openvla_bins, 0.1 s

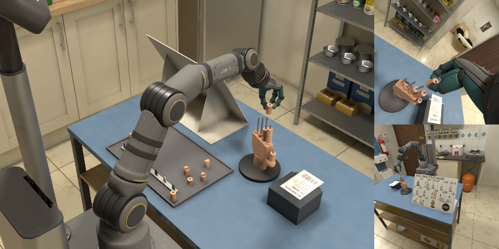R 247 -58 1497, 1 80 60, 92 -24 31, 10, tips 12 29 105, 21 50 105, 5 53 105. Base. Camera 1111, 0 -80 -59

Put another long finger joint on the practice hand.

126 129 130 124 128 128 0 128 128 128 128 128 128 128 128 128 128 128 128
